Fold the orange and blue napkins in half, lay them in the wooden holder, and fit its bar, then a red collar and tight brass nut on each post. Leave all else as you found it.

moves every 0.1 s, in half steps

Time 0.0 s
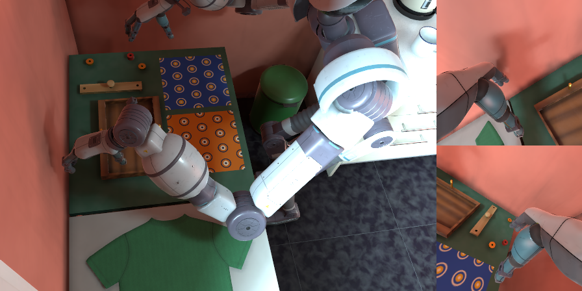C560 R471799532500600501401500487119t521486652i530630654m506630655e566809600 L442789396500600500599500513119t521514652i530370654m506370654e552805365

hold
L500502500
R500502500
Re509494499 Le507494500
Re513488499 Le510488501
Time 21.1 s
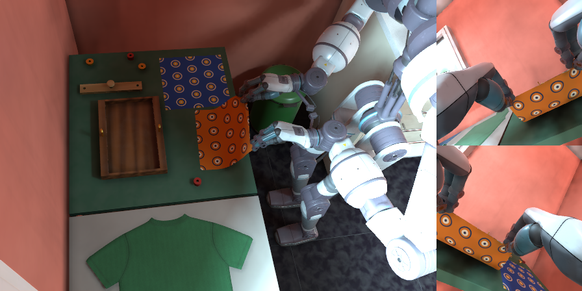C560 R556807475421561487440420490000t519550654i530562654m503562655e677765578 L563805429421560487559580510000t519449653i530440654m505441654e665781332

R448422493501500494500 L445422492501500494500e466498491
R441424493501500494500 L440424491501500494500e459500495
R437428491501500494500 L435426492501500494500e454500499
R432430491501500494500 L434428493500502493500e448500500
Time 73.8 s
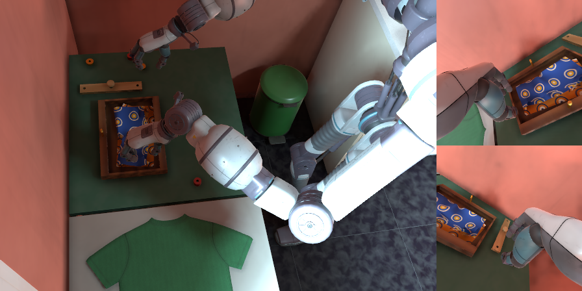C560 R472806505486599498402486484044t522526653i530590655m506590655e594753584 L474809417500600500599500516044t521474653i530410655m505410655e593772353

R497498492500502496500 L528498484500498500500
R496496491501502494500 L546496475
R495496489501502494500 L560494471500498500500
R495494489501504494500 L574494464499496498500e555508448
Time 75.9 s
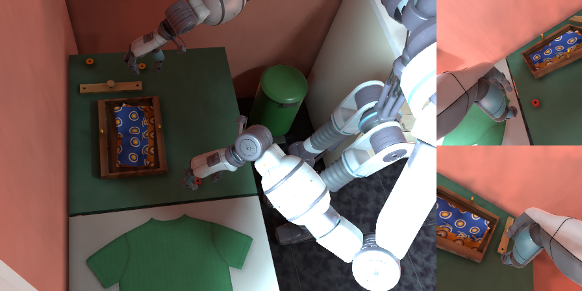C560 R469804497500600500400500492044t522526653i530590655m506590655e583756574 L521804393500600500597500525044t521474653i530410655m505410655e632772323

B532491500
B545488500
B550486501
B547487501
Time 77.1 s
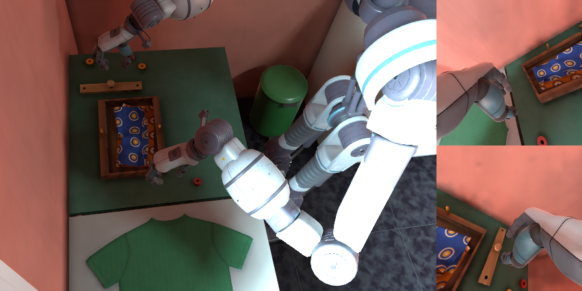C560 R442804500500600500400500492044t522526653i530590655m506590655e556756577 L494804396500600500597500525044t521474653i530410655m505410655e605772326

hold
hold
hold
hold
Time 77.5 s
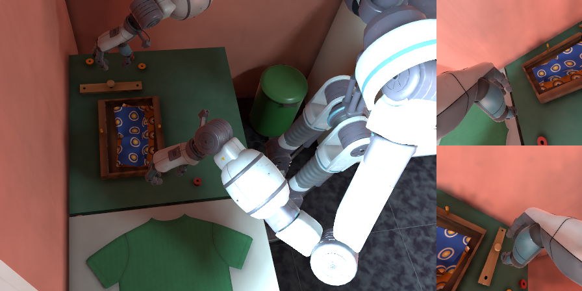C560 R442804500500600500400500492044t522526653i530590655m506590655e556756577 L494804396500600500597500525044t521474653i530410655m505410655e605772327

hold
Rt500495501i501507501m500503500
Rt499482502i502518502m501514501
Rt500471501i503531500m502527501
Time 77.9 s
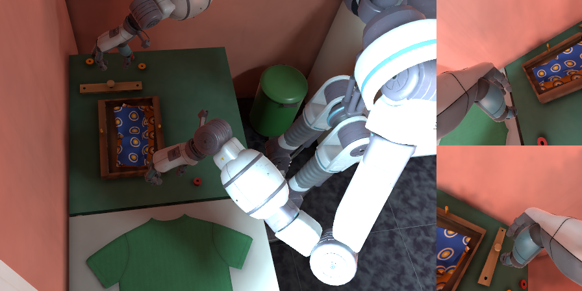C560 R442804500500600500400500492057t521519654i531599656m506595655e556756577 L494804396500600500597500525044t521474653i530410655m505410655e605772326

Rt500468498i503530498m503533500
Rt501478496m502525498
Rt500489497i501508498
Rt500496499
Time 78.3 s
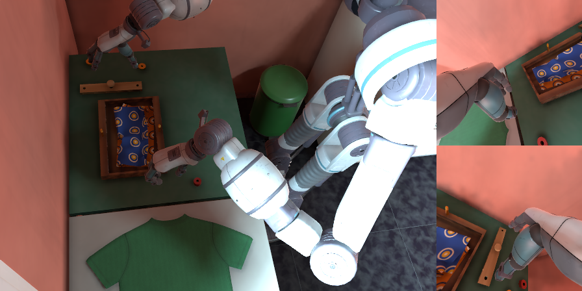C560 R442804500500600500400500492119t522488652i534629654m509629655e556756577 L494804396500600500597500525044t521474653i530410655m505410655e605772326

hold
Rt500508501i500499500m500498500
R498504501500496500500t500512501i500496500m500494500
R497510499500490500500t500511501i500493500m500491500
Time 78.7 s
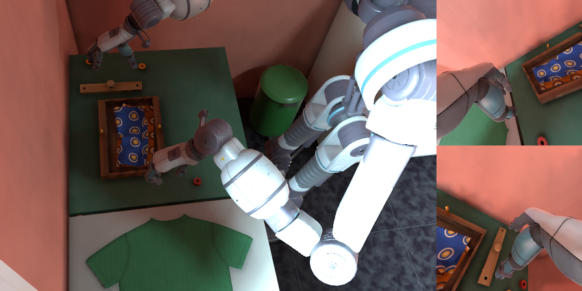C560 R442804500500600500400500491111t521494653i533623656m509628654e556756578 L494804396500600500597500525044t521474653i530410655m505410655e605772327

R494516499500484500500t500509500i501494499m500490500
R493520500500480500500t500509500i501495498m500490500
R490526499500476500500t500511500i500495499m500490500
R489530498498470501500t500511500i500493499m500489500
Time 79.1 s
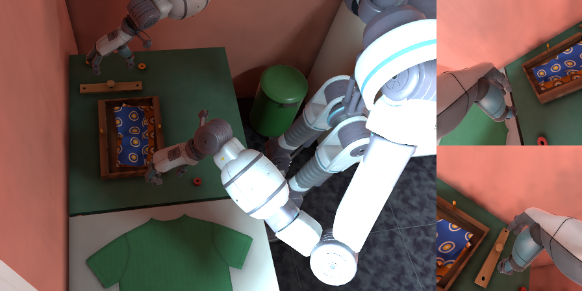C560 R440809500500600501403500477088t521506653i534615655m509614654e555754578 L494804396500600500597500525044t521474653i530410655m505410655e605772326

R489532498498466501500t500511500i500491500m500489500
R487534499500466500500t500511500i500490500m500489500
R489534498500468500500t500510500i500489500m500489500
R489532498498470501500t500509500i500489500m500489500
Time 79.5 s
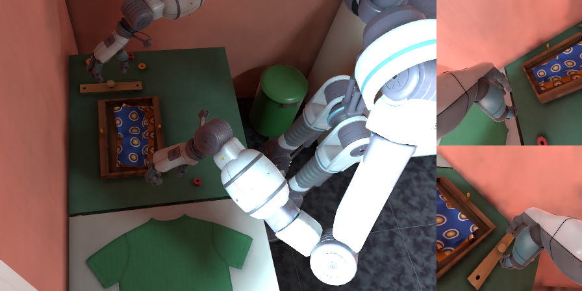C560 R438816500500600501411500454061t521520653i534602655m509600654e553752579 L494804396500600500597500525044t521474653i530410655m505410655e605772327

R490526499498474501500t500506500i500489500m500490500
R493522500499478498500t500501500i500495500m500495500
R494516499499484498500t500501500i500495500m500497500
R494510499498488501500t500505499m500497499
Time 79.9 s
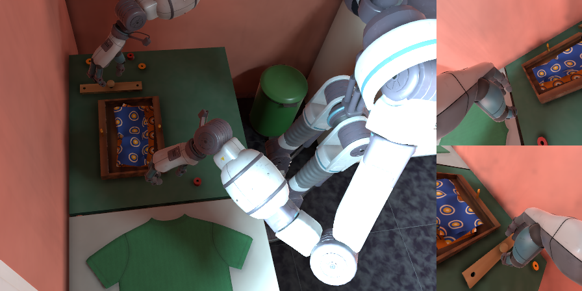C560 R436820500500600500420500440047t521524653i534593655m509591654e550751577 L494804396500600500597500525044t521474653i530410655m505410655e605772327

Rt500499500i500499500m501500500
R500502500500498500500t500501500i500499500m500499500
Rt500499501m500501501
hold
hold
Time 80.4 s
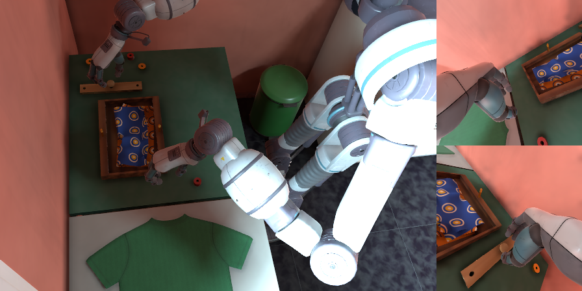C560 R436821499500600500422500438044t521526654i534590655m509591655e549751577 L494804396500600500597500525044t521474653i530410655m505410655e605772327

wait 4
R503500501
hold
hold
hold
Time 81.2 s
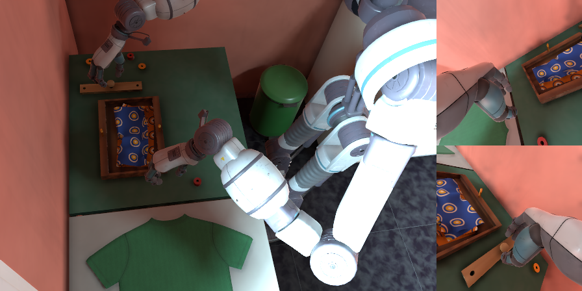C560 R436821500500600500422500438044t521526654i534590655m509591655e550751577 L494804396500600500597500525044t521474653i530410655m505410655e605772327

R501512497
R501524497
R502530499
R498528501
